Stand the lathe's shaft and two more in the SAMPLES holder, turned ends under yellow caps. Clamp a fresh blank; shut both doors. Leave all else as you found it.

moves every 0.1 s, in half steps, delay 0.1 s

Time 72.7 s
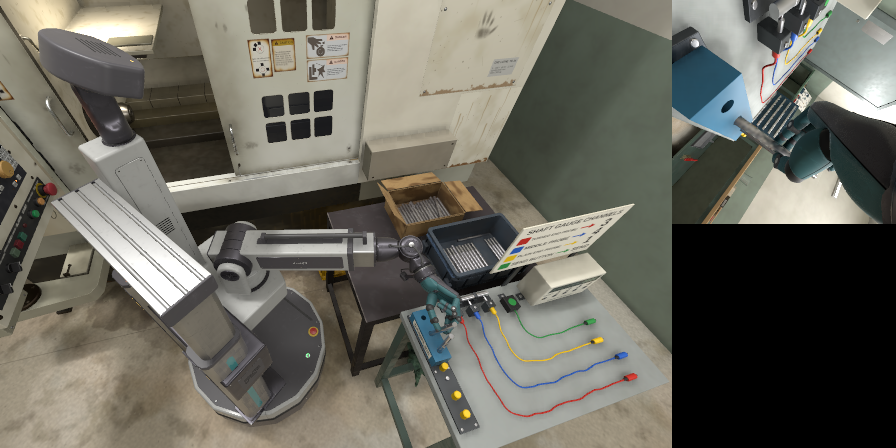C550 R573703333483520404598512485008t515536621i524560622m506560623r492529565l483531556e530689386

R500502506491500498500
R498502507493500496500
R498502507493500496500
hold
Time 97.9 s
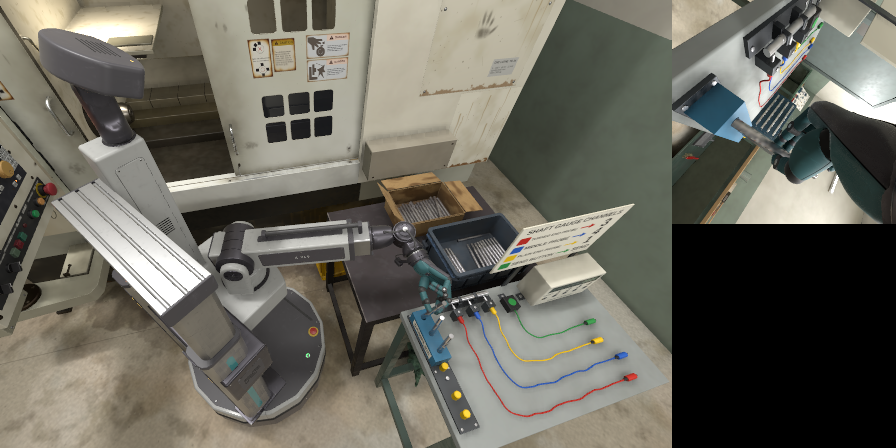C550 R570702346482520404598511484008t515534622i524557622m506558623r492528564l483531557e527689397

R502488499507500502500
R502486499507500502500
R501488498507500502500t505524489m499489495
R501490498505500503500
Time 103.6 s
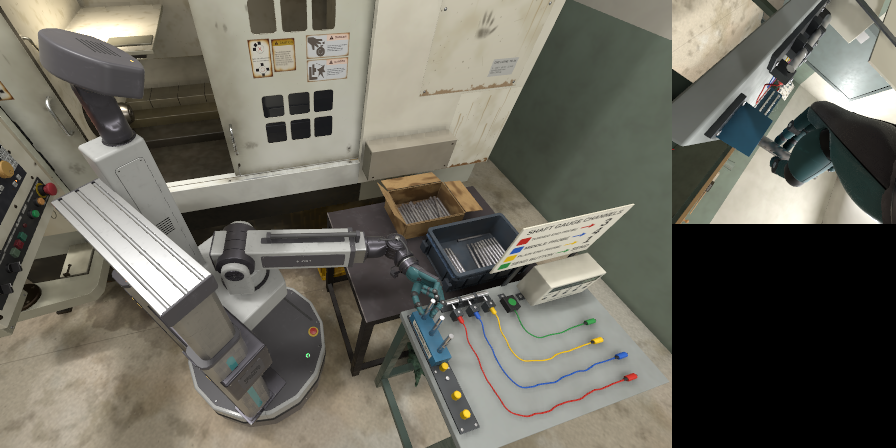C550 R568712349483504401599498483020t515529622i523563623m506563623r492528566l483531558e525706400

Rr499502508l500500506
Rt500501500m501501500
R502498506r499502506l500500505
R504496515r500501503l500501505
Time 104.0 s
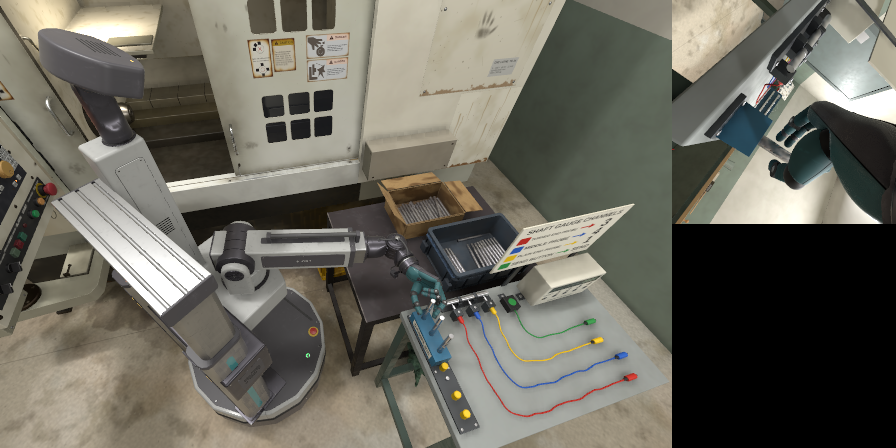C550 R568712349483504401599498483029t515525622i523569623m506569623r491530575l482531566e525706400

R508492531
R513482548502500499500
R528474544513500503500
R552470526530498505500
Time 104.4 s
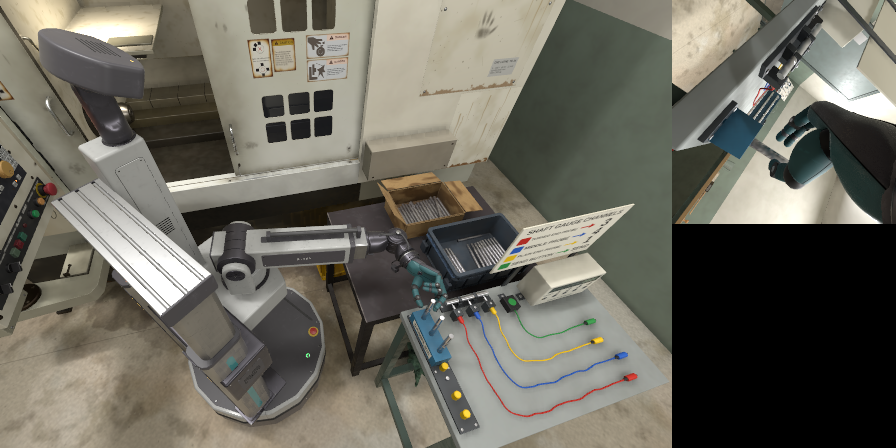C550 R570710355483505402599498483028t515526622i524569623m507569623r491531578l482532570e526704405

R567468497543494505500
R568468468547492506500
R560472443550492508500
R551476427551492507500
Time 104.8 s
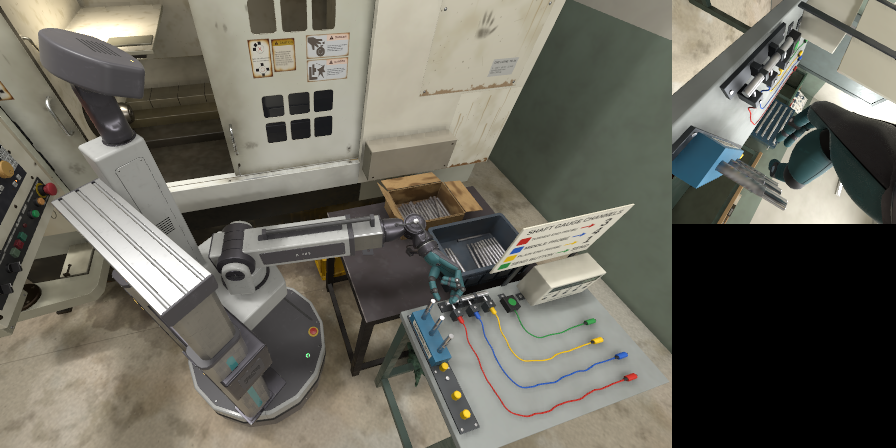C550 R583704355485531406599508487028t515526622i524569623m507569623r491532578l482532570e538687402

R544478416552492503500
R538480407552492503500
R532480401552492503500
R528482400552490501500
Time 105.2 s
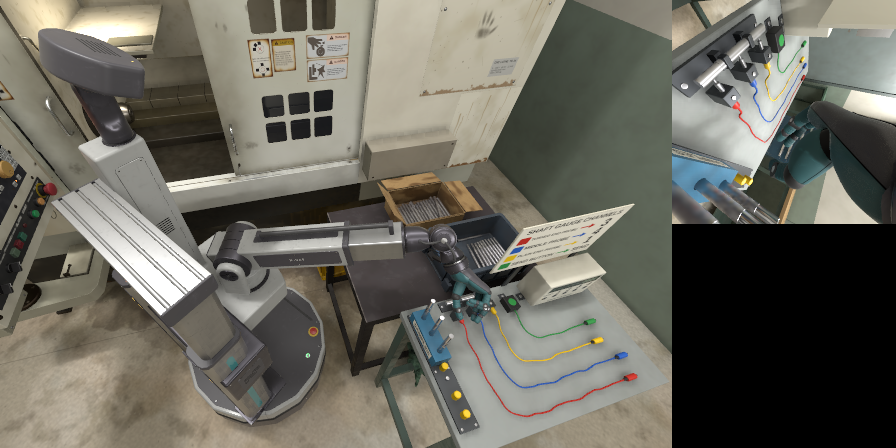C550 R593701338488564424599516497028t515526622i524569623m507569623r491532578l482532570e548669377

R516490403551490499500
R502498404551490499500
R482514416551488497500
R460534432550486495500
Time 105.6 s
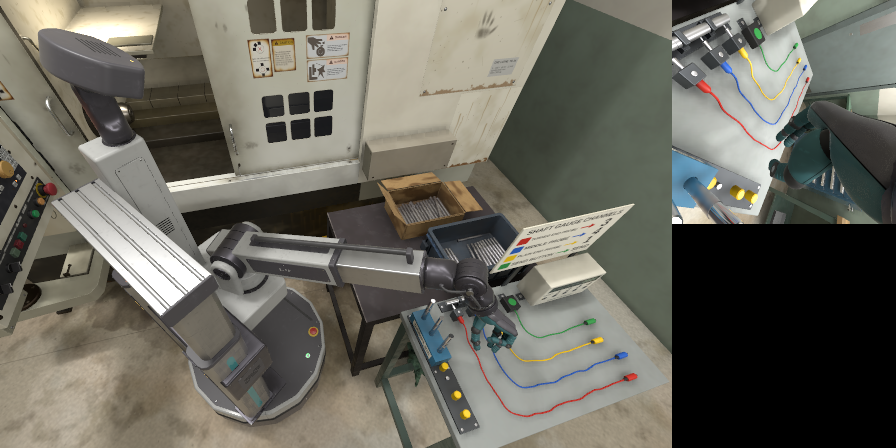C550 R597700318491588454598516511028t515526622i524569623m507569623r491532578l482532570e553657343

R442552451550488495500
R430564469546490494500
R434560484538492494500
R453542496526494495500
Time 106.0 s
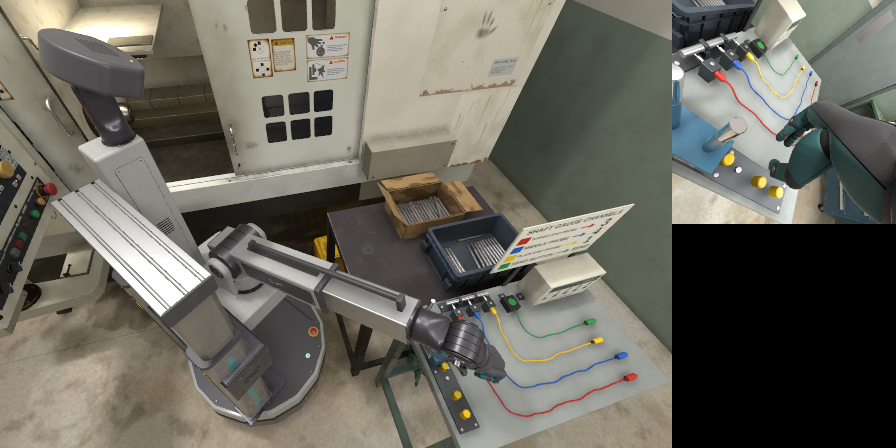C550 R586710308497599488597506525028t515526622i524569623m507569623r491532578l482532570e541665316

R475524500514496498500
R490508501
R498502501502500499500
hold
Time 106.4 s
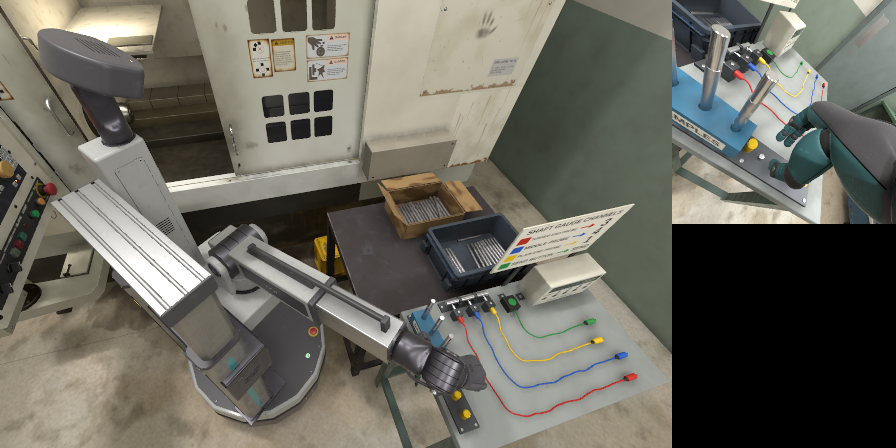C550 R580716307500600500596500528028t515526622i524569623m507569623r491532578l482532570e535672310

hold
R498502509498504501500
R498506515498510501500
R497510521500516500500
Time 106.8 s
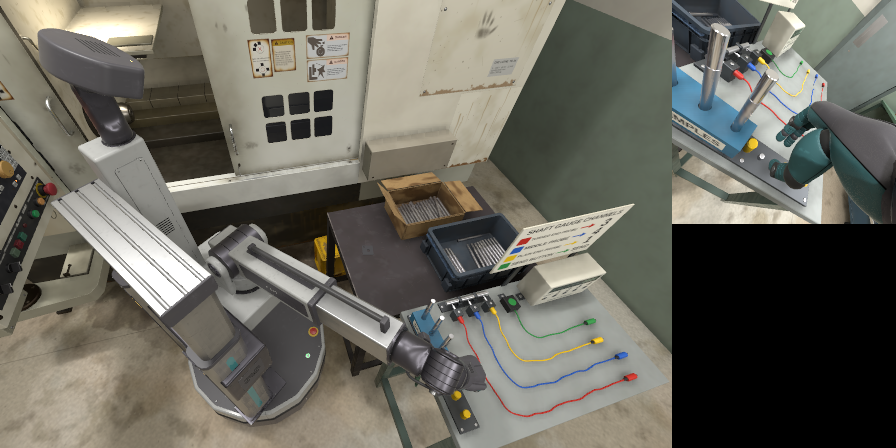C550 R580716307500600500596500527028t515526622i524569623m507569623r491532578l482532570e534672311

R496512526501520502500
R497514528500522500500
R495516528498520501500
R496522526498518501500
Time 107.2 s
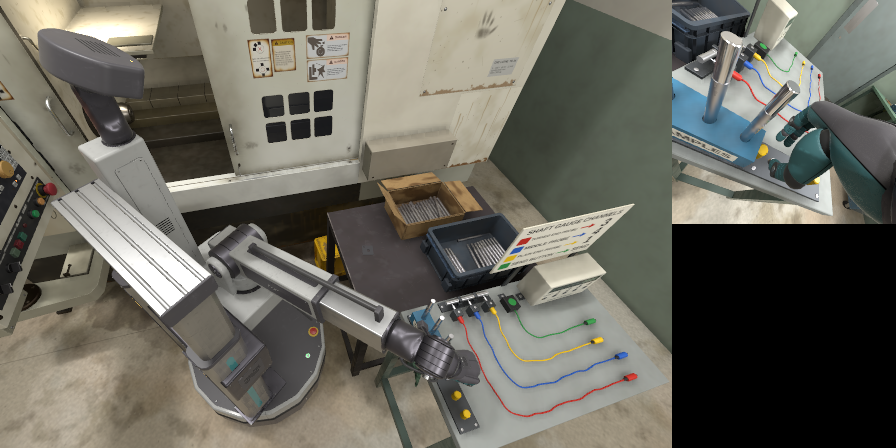C550 R579719312500600501599500513028t515526622i524569623m507569623r491532578l482532570e532675318

R497528519500516500500
R499528511
R500526506
R501518504
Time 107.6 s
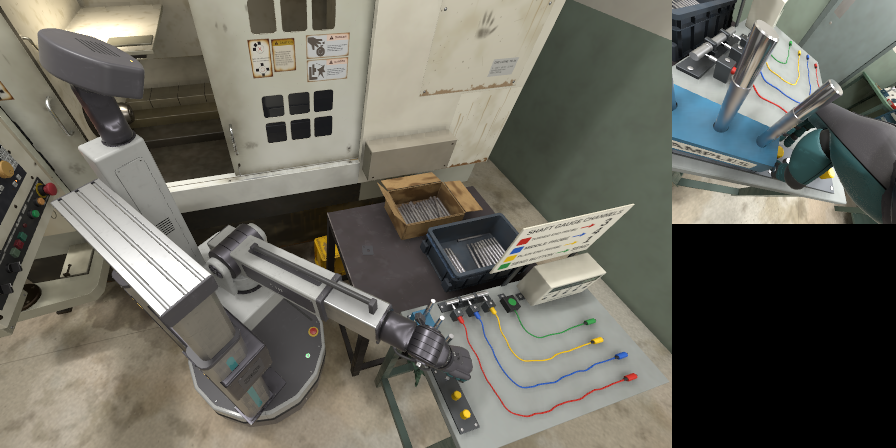C550 R578725316499600501600501502029t513526622i524569623m507569623r491532578l482532570e530679324

hold
Rt503502501
Rt504502501
Rt503503500i500499500m500498500
Rt503506500i500496500m500494500
Rt502507499
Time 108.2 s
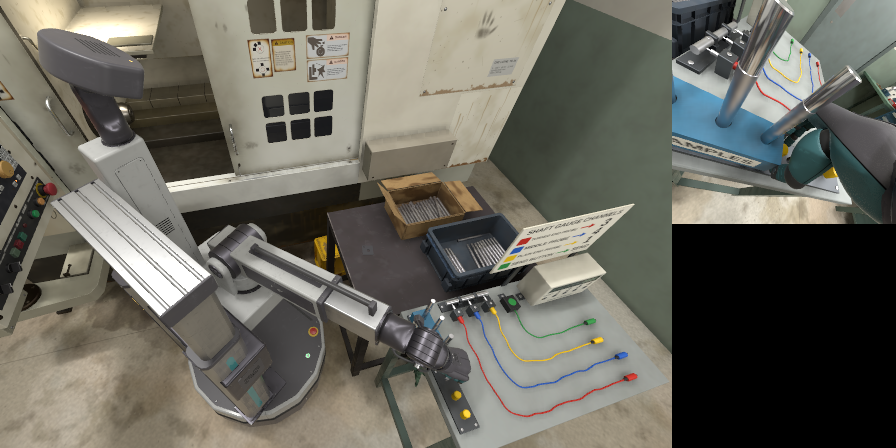C550 R578727316499600501600501503030t513524623i523569623m507569623r491532578l482532570e530681324

Ri500496500m500494500
Rt502507500i500495500m500494500
Rt503506500m500494500
Rt503506500i500496500m500494500
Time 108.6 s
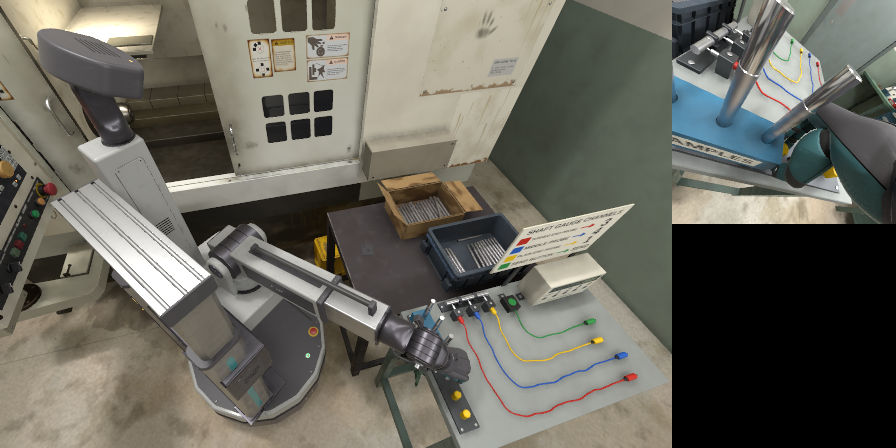C550 R578727316500600501600500503021t512527622i524564623m507562623r491532578l482532570e530681324

Rt503508499i500496499m500494499
Ri500496499m500494500
R502498506t503508499m500495500
Rt503503499i500501500m499500500
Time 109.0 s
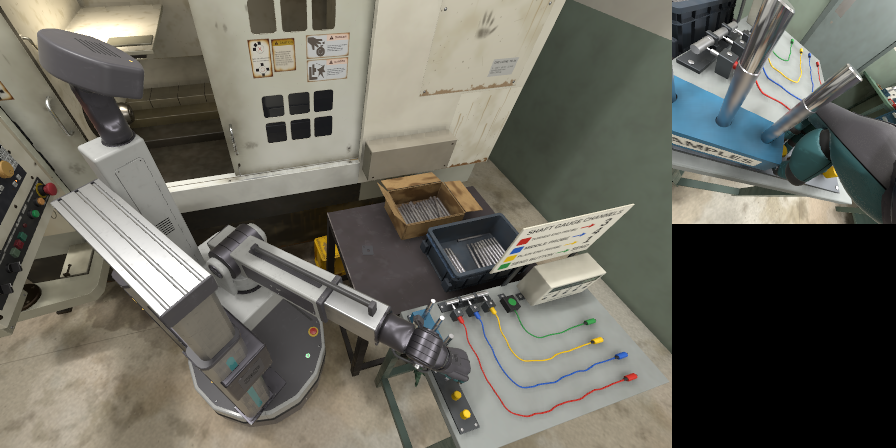C550 R578727316500600501600500503012t512529623i524558622m507555623r491532578l482532570e530682324

Ri500501500
hold
hold
Rt504503500
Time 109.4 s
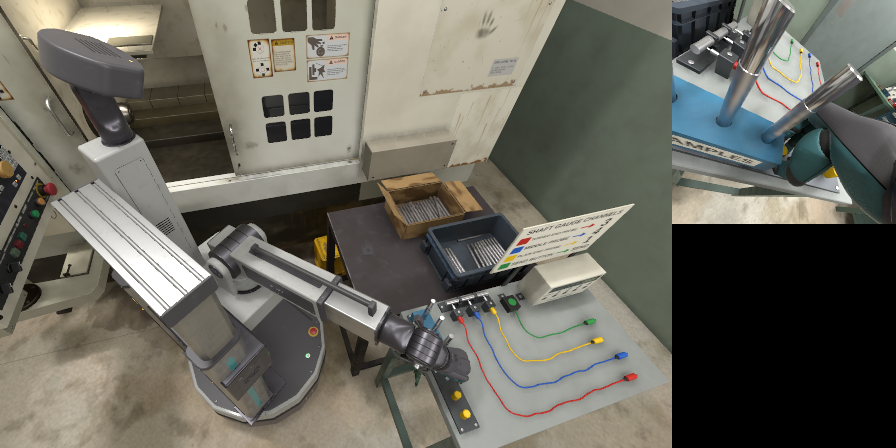C550 R578727316500600501600500503013t511530622i524559622m506555623r491532578l482532570e530682324

Rt504507499i500504501m500497499
Rt504512497i500501500m500495498r500499496l501500498
Rt505517495i499498500m500493497l502499496
R502496506r500499496
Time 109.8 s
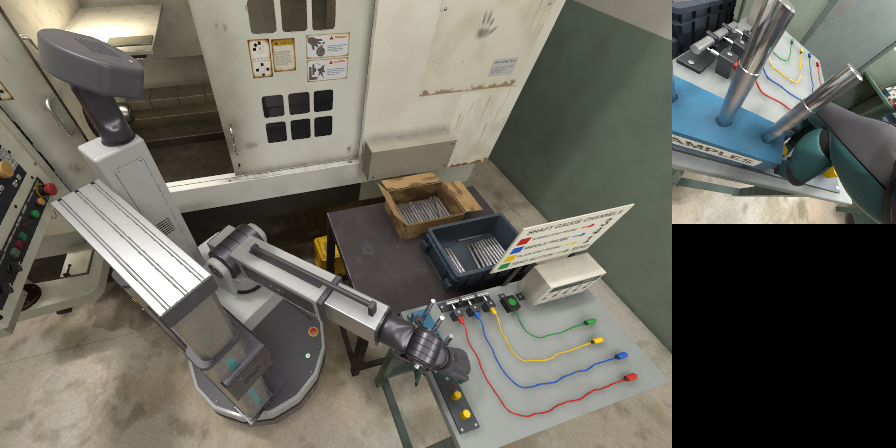C550 R578727316500600501600500503012t511531622i524561622m506554623r491531578l482532570e530682324

R503484505m500492496r500499496l502499496
R503468503i499495499m499491496r500499496l501499496
R502448491502498499500i499494498m499490496r500499496l501499496
R501432479504496501500t502513496m499491496r500499496l501499496
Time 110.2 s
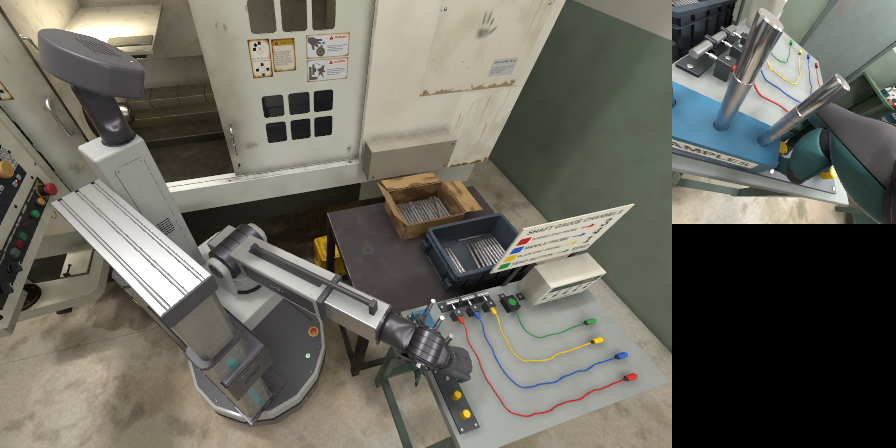C550 R578724316500600501600500503008t513534622i523561623m506554623r492530573l483531564e530679324

R501406479504488501500t500508498i499494499m500499500r500499496l501500497
R501386489504482499500t500508497i499492498m501502501r500499496l501500497
R503376503499480498500t500507498i499490498m501504502r500499496
R503382518496482501500t500508497i499489497r500499496l500501498
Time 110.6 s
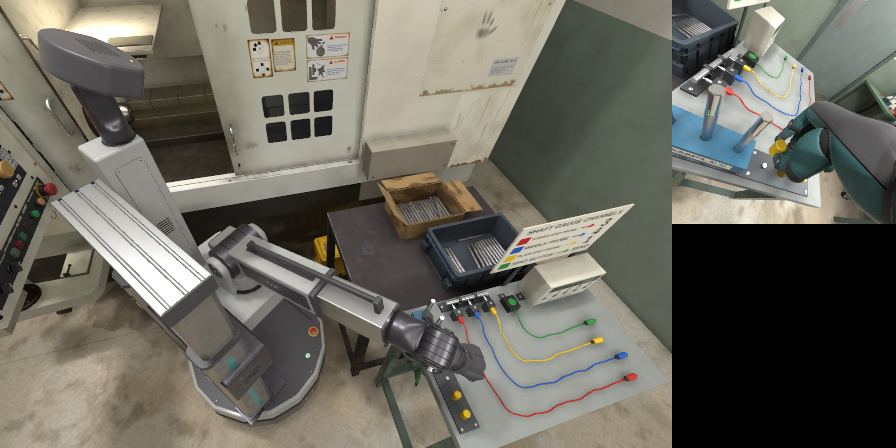C550 R579705312500600504599500511004t513536621i524563623m506548621r492529569l484530560e532663317

R491408544496482501500t500510497m500502501r500500496
R477440564498482501500t501510496
R478478557498486501500r500500497
R487508537498492501500r500500497
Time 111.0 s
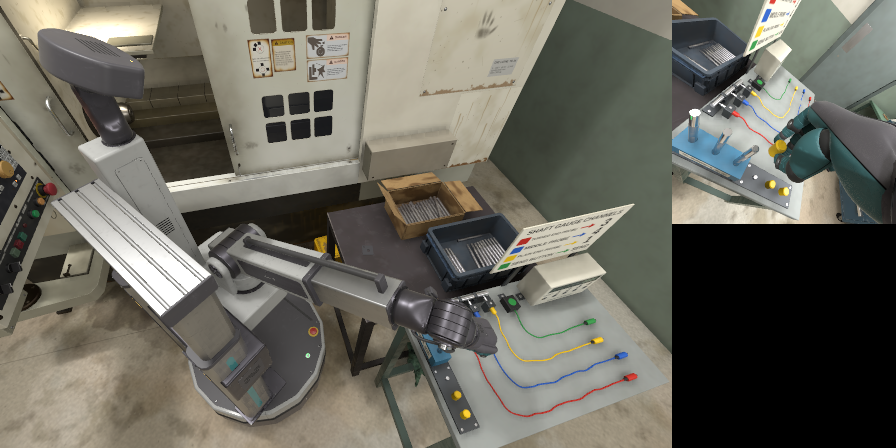C550 R576685320500600501597500524003t512537621i525562623m506548621r492528566l483531557e531645322

R495512520500496500500t502507498i497491498
Rt502505498i498492498m501503501
R501500502m501503502
Rt501506498i498491498m501504502
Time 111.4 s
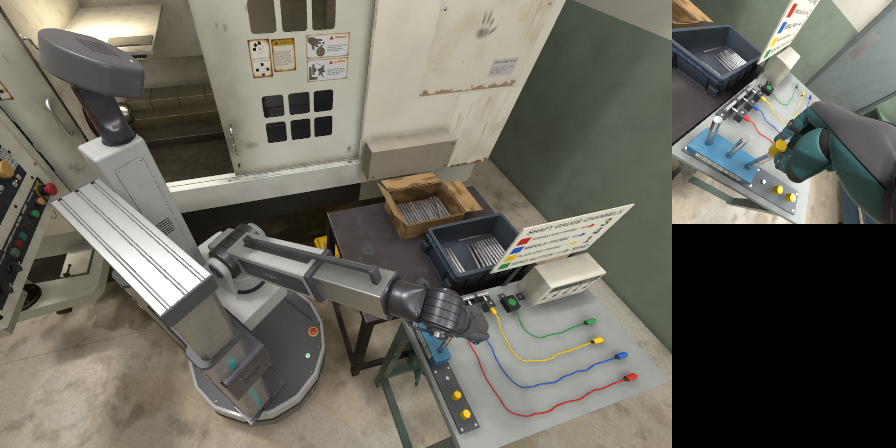C550 R575686325500600500596500528004t512537621i524563623m506549621r492528565l483531557e530646325

Rm500504502
hold
R501502502498500501500
R501504502493500498500
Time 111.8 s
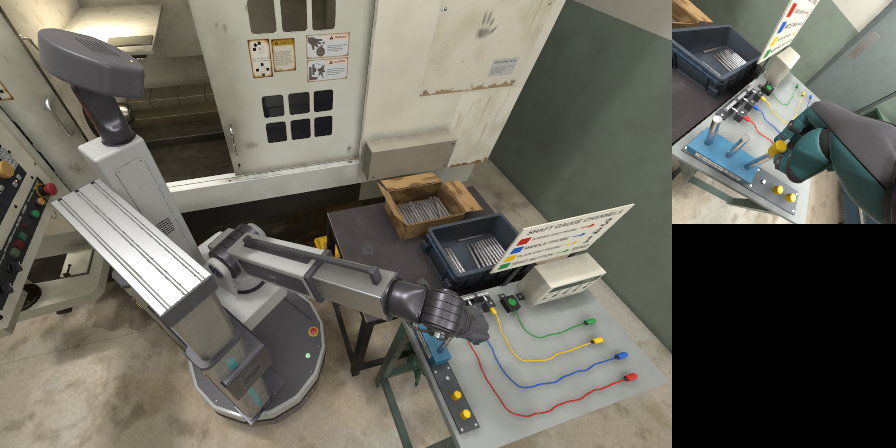C550 R575686324499600500596500528004t512536621i524562623m506549621r492528564l483531557e530647325

R499508502491500496500
R499510502488500495500
R500514500489500497500
R498518501
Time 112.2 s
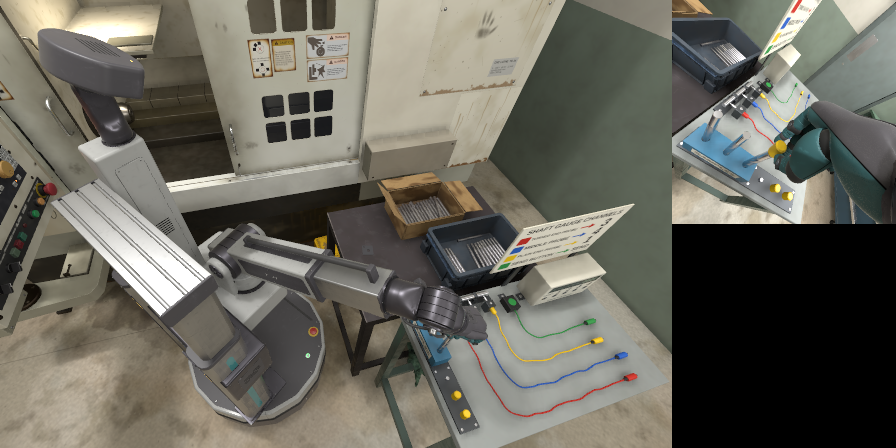C550 R575688324502600494596500528004t512536621i524562623m506549621r492528564l483531557e528648328

R501522502498500499500
R501526504
R501526504
R501524502
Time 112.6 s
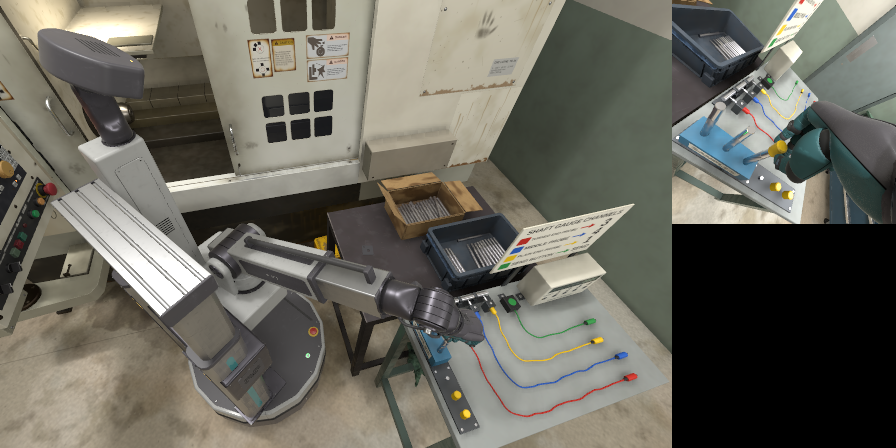C550 R575693324503600491596500528004t512536621i524562623m506549621r492528564l483531557e528653329

R501516502
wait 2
Rt500506498i499495499m500502501
Rt500502499i500498499m500501500r500500499l500500501
Rt500499500i500501500r500500501l501500500
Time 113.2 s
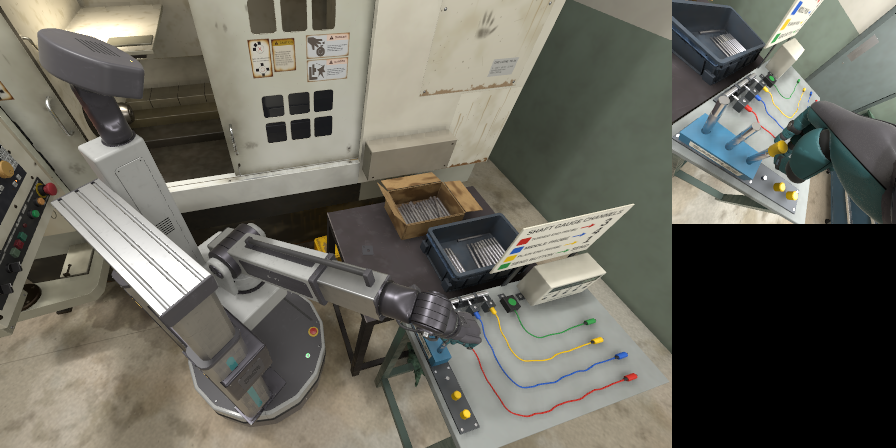C550 R575696324503600491596499528005t512536621i524562623m506549621r492528564l483531557e528655329

Rr499500500l501500500
Rt500499500i499500500m500502500r500500499l501500500
Rt500498500i500501500m500503501r500500499l499500500
Rt500497500i500502500m500505501l499500500
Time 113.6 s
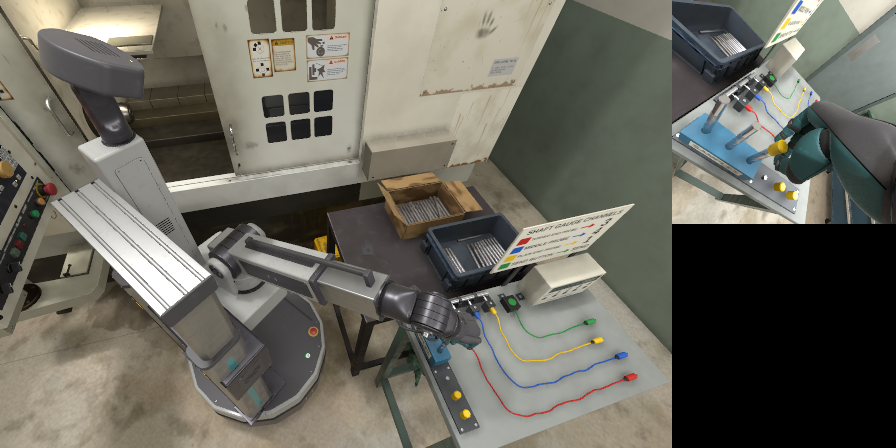C550 R575696324503600491596500528007t512535621i524564623m506549621r492528565l484531556e528656329

Rt501493500i500506500m500513501r500500503l500499504
Rt502491500i500508500m500520501l500500508
Rt503494501i500505500m501516501r499502508l500500506
Ri500501500m501508501r499501506l500502509
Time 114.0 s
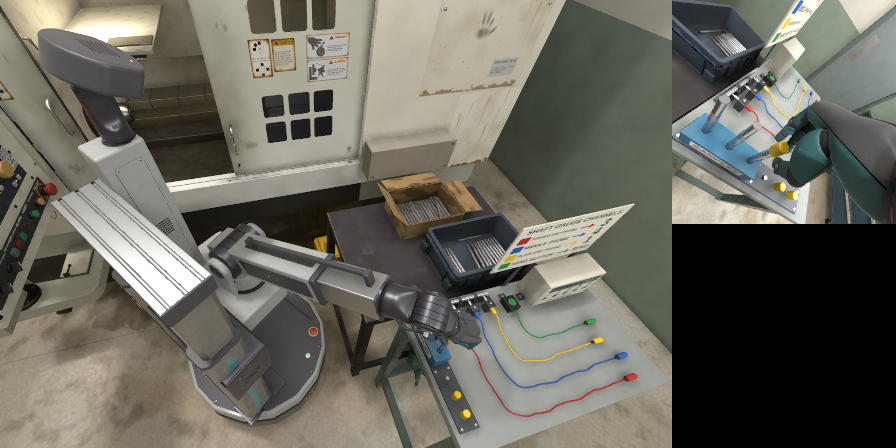C550 R575696324503600491596500528021t512529621i524569623m506561622r492528567l483530560e528656329

Ri500498500r499501505
R501498502r500501503l500501506
R501488502r500501503
R500476500r500501502
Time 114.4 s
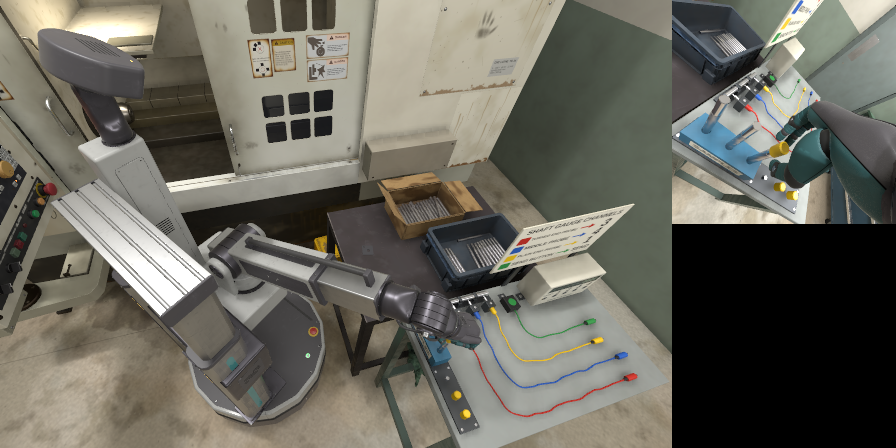C550 R575696324503600491596500528029t514526622i524569623m507570623r492530575l482532567e528656329

R505460486500502500500r500501502l500501502
R510456468502504499500l500501502
R523488444506506500500
R532532425508504500500
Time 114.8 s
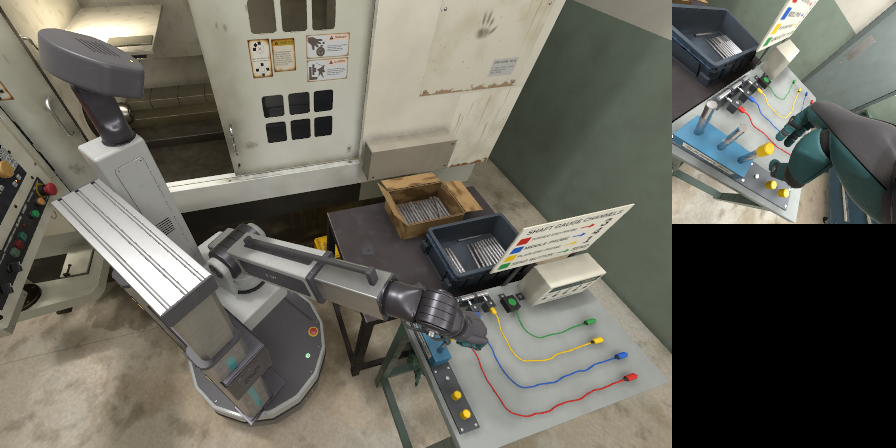C550 R576689320503600492596499526029t515526622i524569623m507569623r492531578l482532570e529649326

R528568426506500500500
R517590438505496503500
R509592448505496503500
R509582454505496503500
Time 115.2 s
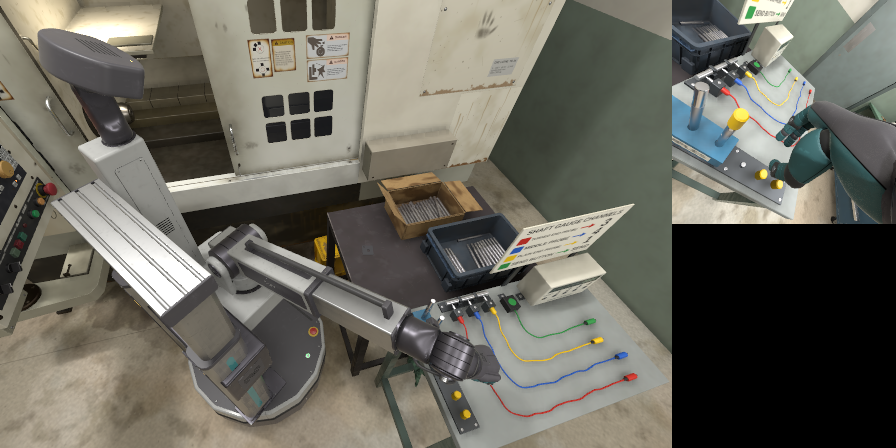C550 R581702305501600498596499526029t515526622i524569623m507569623r492531578l482532570e535660309

R506558467
R505536480501498502500
hold
R500502500
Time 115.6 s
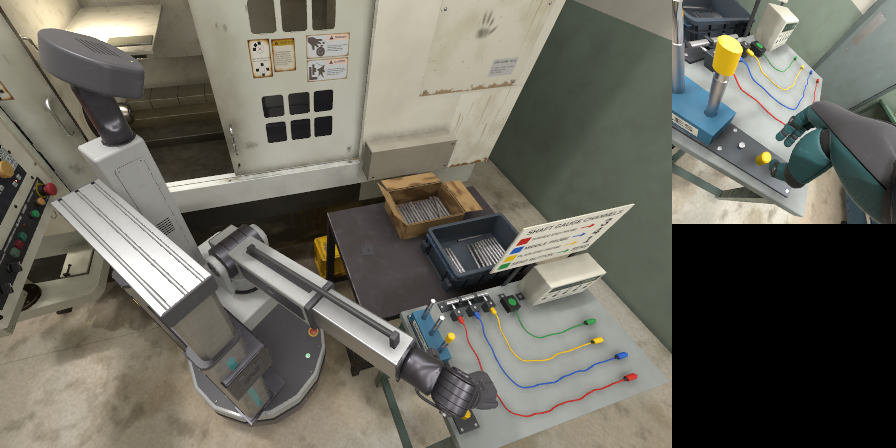C550 R583716297500600501596500528029t515526622i524569623m507569623r492531578l482532570e538671301

hold
hold
R499510504
R498522507
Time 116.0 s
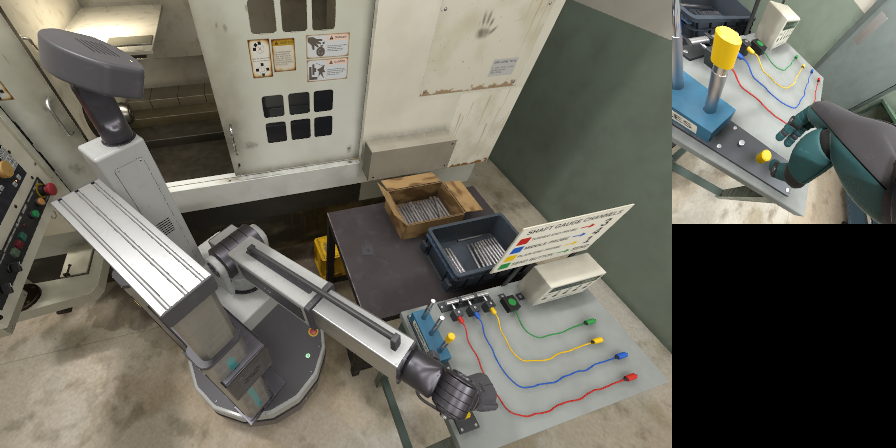C550 R583716297499600500596500529029t515526622i524569623m507569623r492531578l482532570e538671300

R496534509
R498540509499502498500
R500536506
R499524504
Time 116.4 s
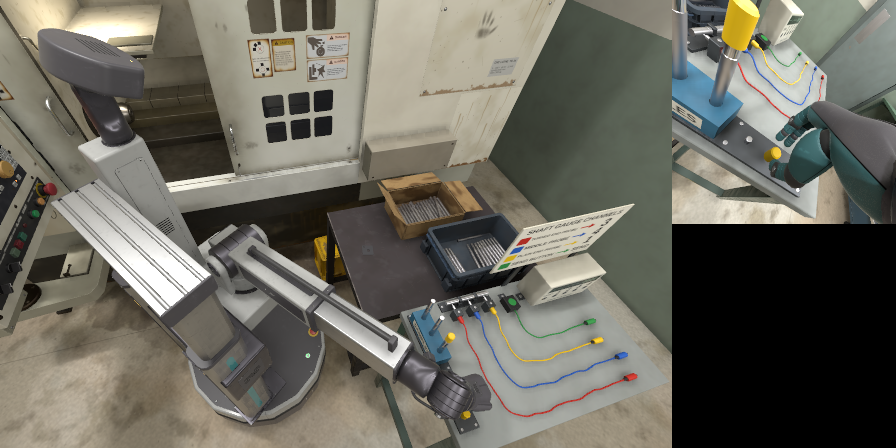C550 R583723298500600500596500528029t515526622i524569623m507569623r492531578l482532570e537678302

R501512502
hold
hold
R499498502
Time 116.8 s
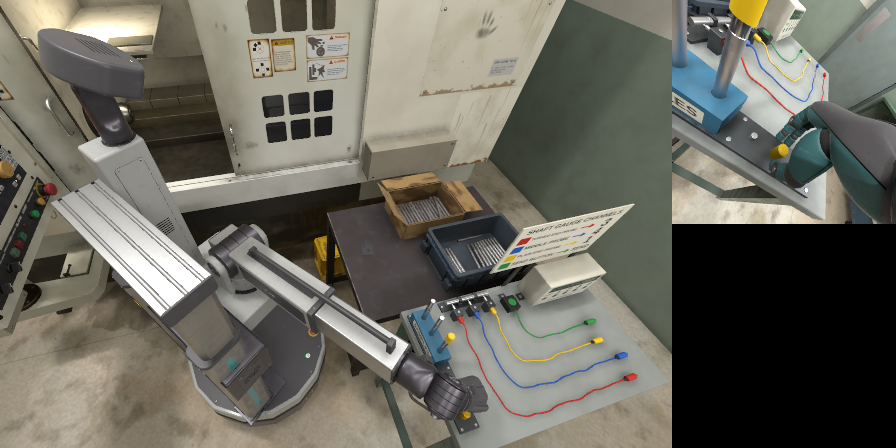C550 R583727298500600500596500528029t515526622i524569623m507569623r492531578l482532570e537681302

Rt500503500i500499500m500498500
Rt500506500i500496500m500495500
Ri500496500
Rt500505500i500495500m500495500
Rt500505500i500495500m500495500
Rt500505500i500495500m500495500
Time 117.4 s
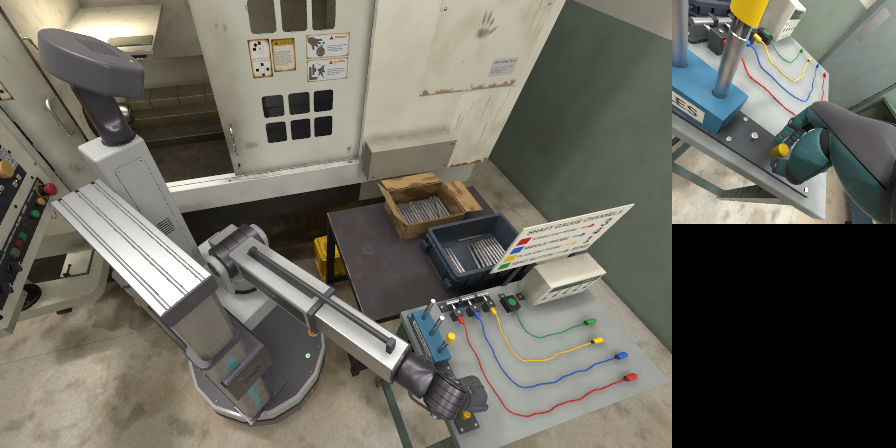C550 R582727298500600500596500528018t515531622i524565623m507564623r492531578l482532570e537681302

Rt500505500i500495499m500495500
Rt500499500i500495499m500500499
Rt500503499i499499500m500498499
Rt501509497i499498500m499496498r500500498l501500499
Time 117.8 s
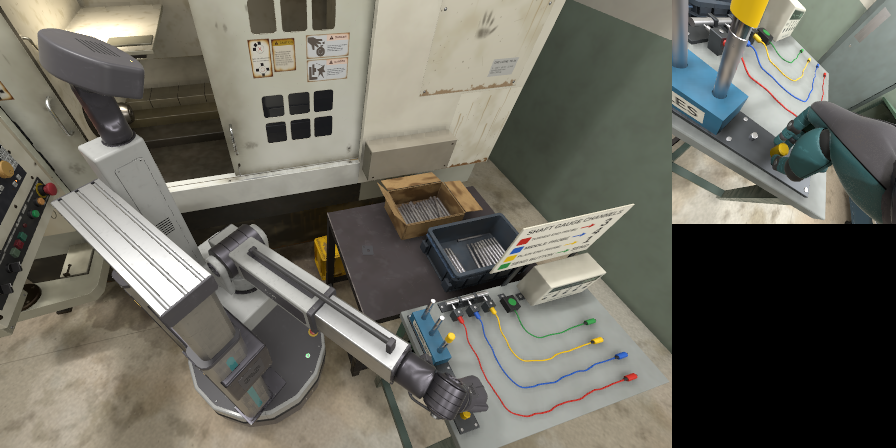C550 R582727298500600500596500528013t515533623i524560622m507562624r492531578l482532570e537681302

Rt502515495i499497499m499493498r500499496l501499496
Rt501512496i499496499l502499496
R501496502i499495499r500499496l502499496
R501484502r500499496l502500496
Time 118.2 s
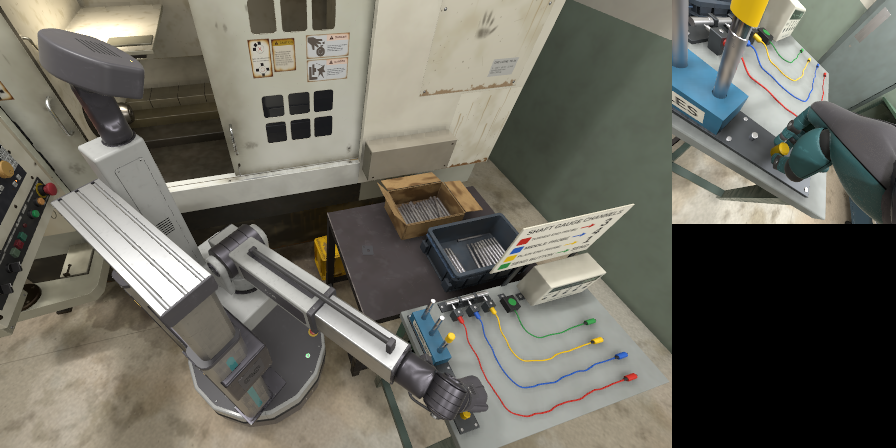C550 R582727298500600500596500528011t515535622i524560622m506561623r492531575l482531567e537681302

R499468504r500499496l501499496
R499448511r500499496l501499496
R497430521r500499496l500499496
R495410538498500501500r500499496
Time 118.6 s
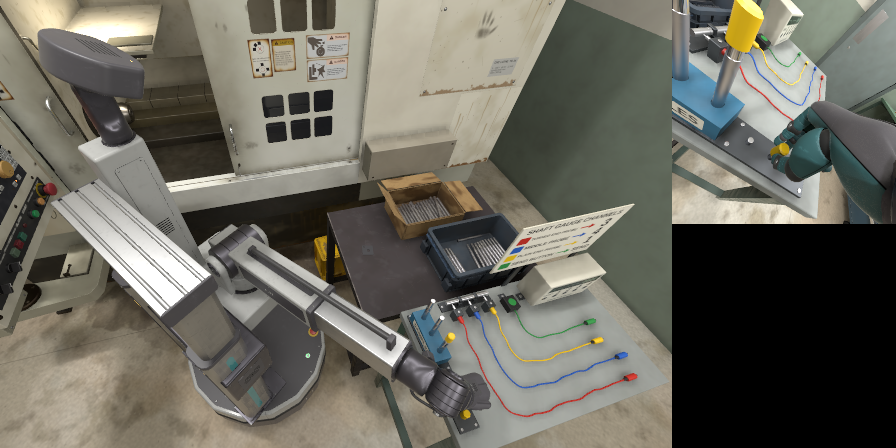C550 R582720299500600500596500528011t515535622i524560622m506561623r492530572l484530562e537675303

R493394551498502499500t501511496r500499496l500500498
R490386556497502497500r500499496l501501498
R488386557497502495500t501512495i499495499m500493497r500500496
R481402571t501514495i499494499m500492497r500500496l500501499
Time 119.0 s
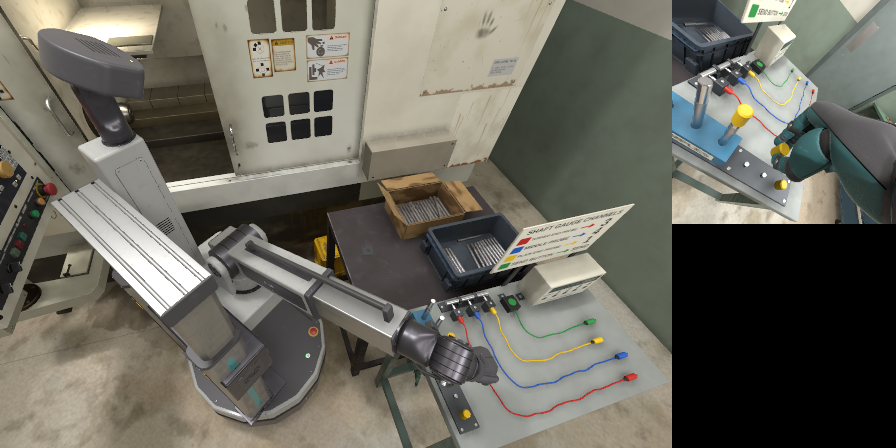C550 R581699308502600498596499527011t515535622i524560622m506561623r492528568l483530559e535657312

R474426589500500500500l500500499
R470466599503498503500t501514495r500500497
R469500597505496505500
R477518570505498505500
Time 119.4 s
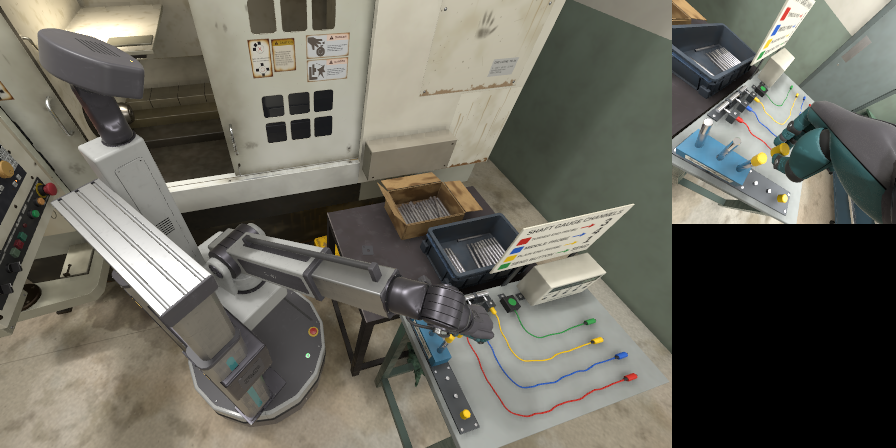C550 R575683326502600498596498527010t514535622i524559622m506561623r492528565l483531557e529644328

R485518545
R493510520
R500504508501498502500t501510496i499497499m500494497
hold
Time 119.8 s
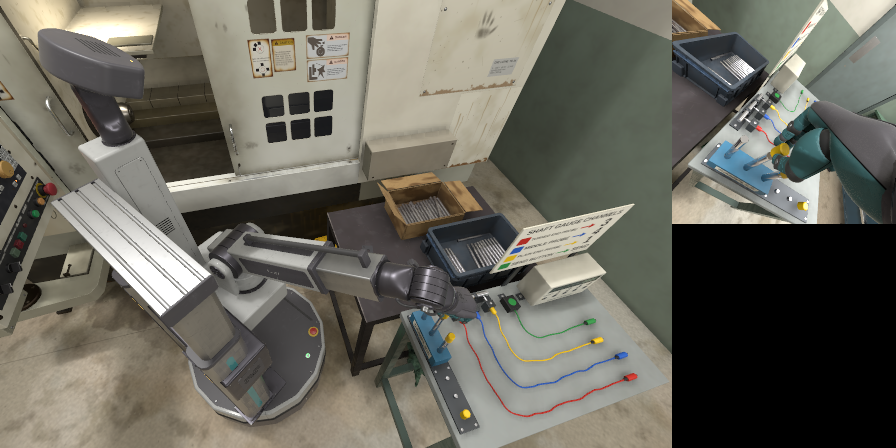C550 R571686337500600500596500527010t514535622i524559622m506561623r492528564l483531556e526647336

hold
R499510502499500498500m500494498
R499520502497500495500
R499524502
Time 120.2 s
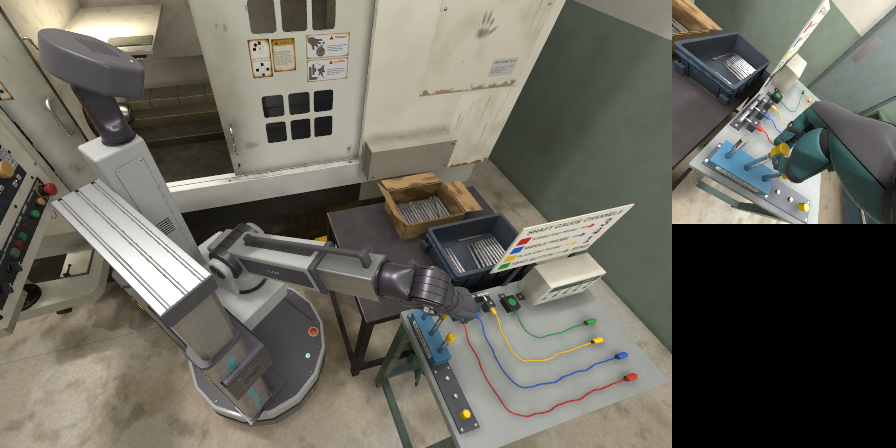C550 R571687337500600500596500528011t514535622i524559622m506561623r492528564l483531556e526648336

R501522502
R501524502
R501530502t503511497i499496499m499492497
R501526502t503509497
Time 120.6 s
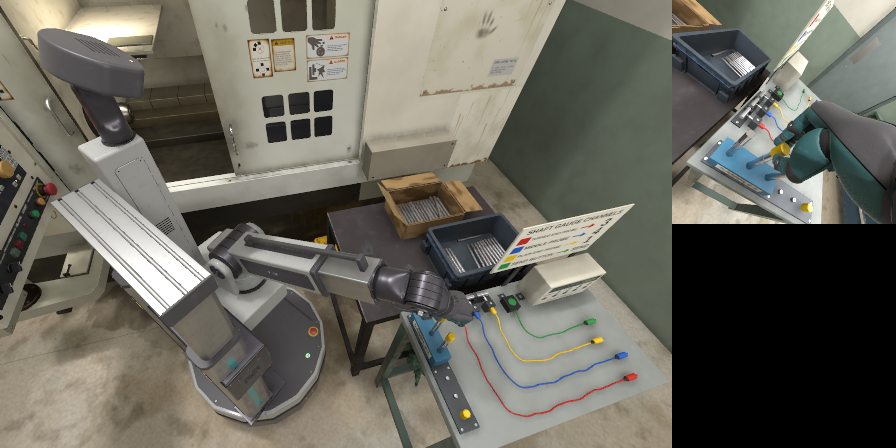C550 R571692337502600498596499528010t514535621i524559622m506562623r492528564l483531556e525653337

R501520502m500493497
R501510502t501510497
Rt501512497
Rt501513496i499495499m500494498
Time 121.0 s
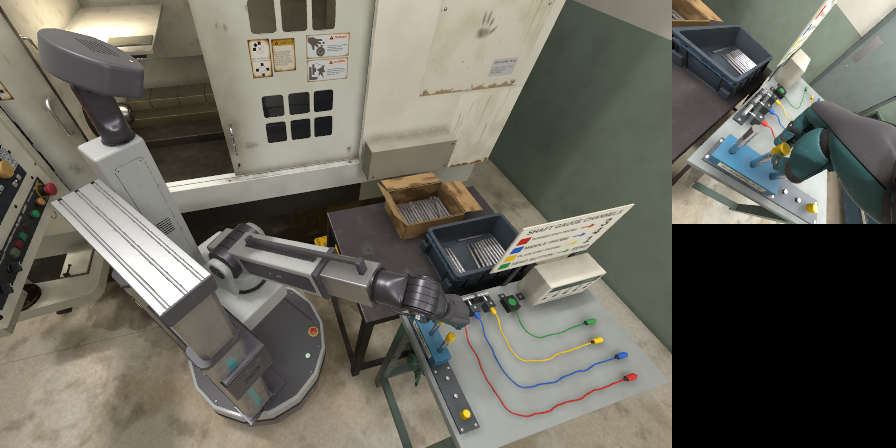C550 R571696337502600498596498528010t515534622i524559622m506560623r492528564l483531556e524656337

Rt501514495m499493497
Rt501511496i499496499m500494498
Rt500503499i500499500m500498499r500500499
Rt500499500i500501500m501500500r500500499
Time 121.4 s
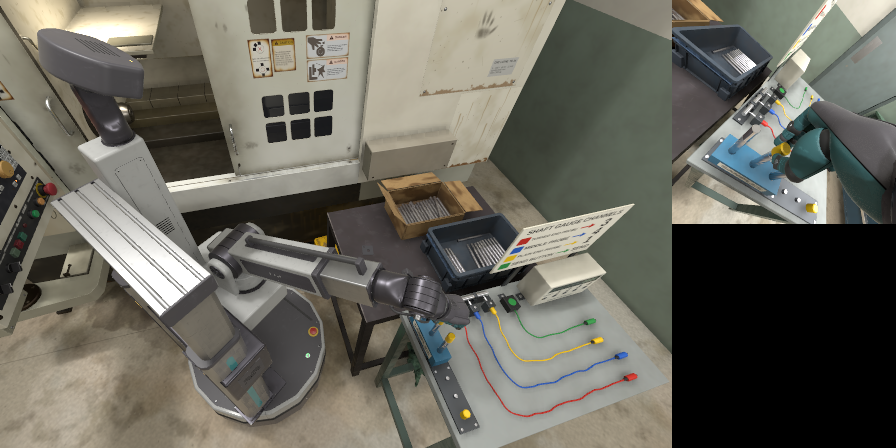C550 R571696337502600498596498528010t515535622i524559622m506561623r492528564l483531556e524656337

Rm500501500r499500500
Rt500499500i500501500m500501500r499500500
Ri500502500m500502500r500500499
Rt500497500i500504501m500503500r501500500
